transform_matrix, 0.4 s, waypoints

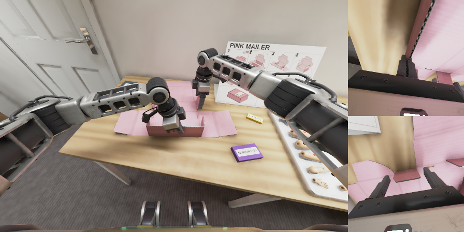R 576 -128 853, 0 0 -100, -100 1 0, 90. L 389 -27 852, 1 -35 -94, 100 -2 1, 3. Base. Head 0 49. Camera 116 0 1247, 66 0 -75, 0 -100 0
right matrix: -0.009 -1.000 0.004 0.576 -1.000 0.009 -0.002 -0.128 0.002 -0.004 -1.000 0.853; gripper: 0.090
left matrix: 0.020 1.000 0.006 0.389 0.937 -0.016 -0.350 -0.027 -0.350 0.012 -0.937 0.852; gripper: 0.003
base: 0.000 0.000 0.000
head: 0.000 0.849

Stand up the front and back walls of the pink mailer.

right matrix: -0.009 -1.000 0.002 0.570 -1.000 0.009 -0.001 -0.129 0.001 -0.002 -1.000 0.851
left matrix: 0.009 1.000 -0.002 0.389 0.941 -0.009 -0.337 -0.027 -0.337 0.001 -0.941 0.839; gripper: 0.000
